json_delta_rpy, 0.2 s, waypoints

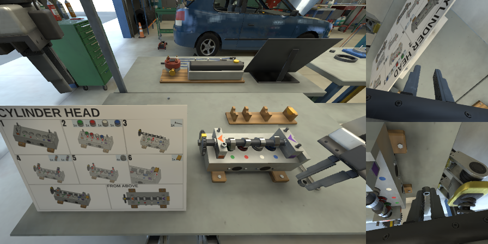R 212 -286 133, -16 55 -82, -96 -28 0, 12. L 358 253 297, 0 0 -100, 91 41 0, 26. Base. Head 0 47. Camera 119 0 430, 68 0 -73, 0 -100 0

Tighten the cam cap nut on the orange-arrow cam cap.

{"right": {"position": {"x": 55.2, "y": -12.9, "z": 30.0}, "rotation": {"roll": 0.0, "pitch": 0.0, "yaw": 1.5}, "grip": 0.00}, "left": {"position": {"x": -9.0, "y": -62.0, "z": -1.0}, "rotation": {"roll": 0.0, "pitch": 0.0, "yaw": 20.0}}, "base": {"forward": -0.1, "left": 0.0, "turn_left": 0.0}}
